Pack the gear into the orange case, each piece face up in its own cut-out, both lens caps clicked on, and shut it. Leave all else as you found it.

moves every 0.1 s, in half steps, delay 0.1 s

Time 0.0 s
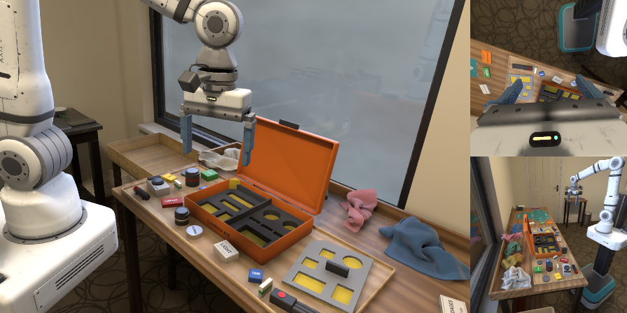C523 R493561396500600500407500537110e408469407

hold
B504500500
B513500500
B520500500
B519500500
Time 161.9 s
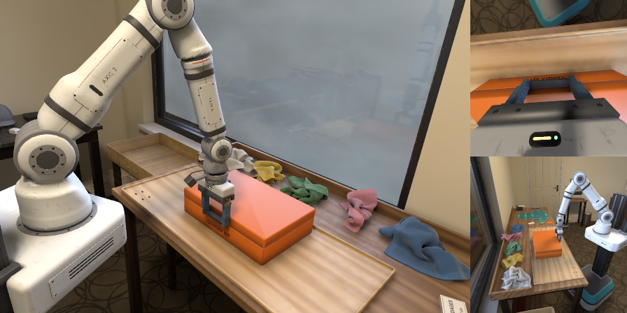C523 R491641465500600500431500572084e463495448

hold
hold
hold
hold
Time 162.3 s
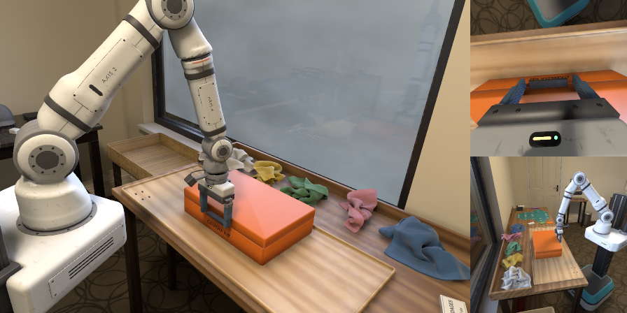C523 R491640465500600500431500572096e463495448

R501492499
R500480497
R493454493
R487430488500498500514
R481416480
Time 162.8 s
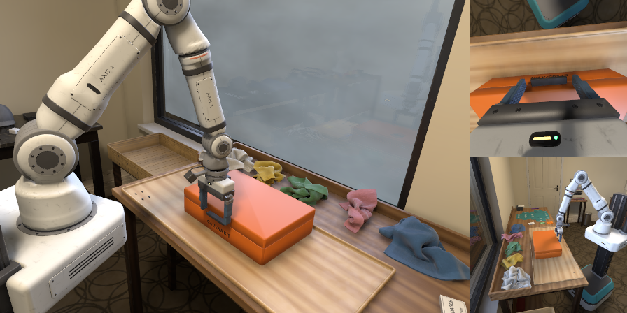C523 R490636464500600500431499572096e460492446

R475414474499500501500
R473416473
R476422475
R484444482
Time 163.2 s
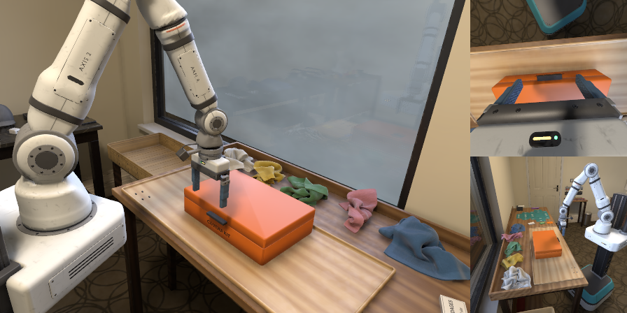C523 R486618459499600500431500572110e444480436

R491470492
R499488499
hold
hold
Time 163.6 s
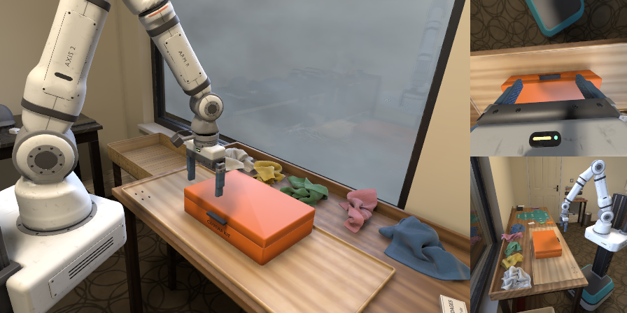C523 R483610457499600500431500572110e436475431

hold
hold
hold
hold
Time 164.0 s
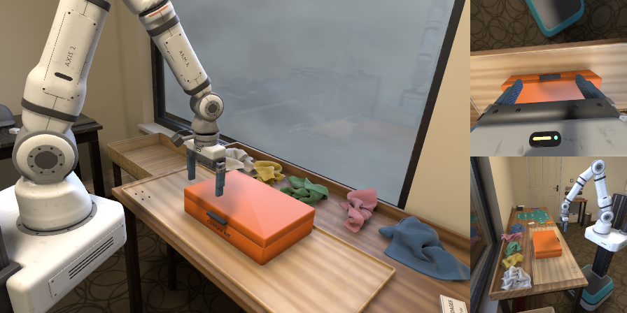C523 R483609457499600500431500572110e436475432

hold
hold
hold
hold
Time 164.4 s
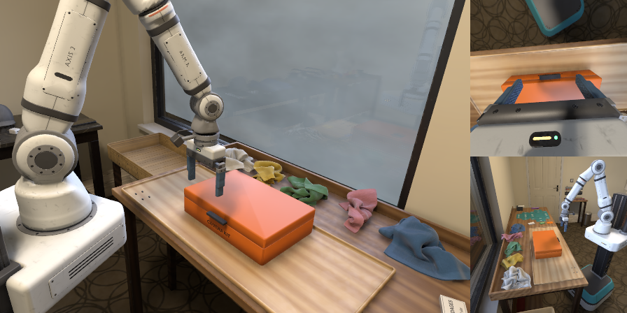C523 R483609457499600500431499572110e436476431

done
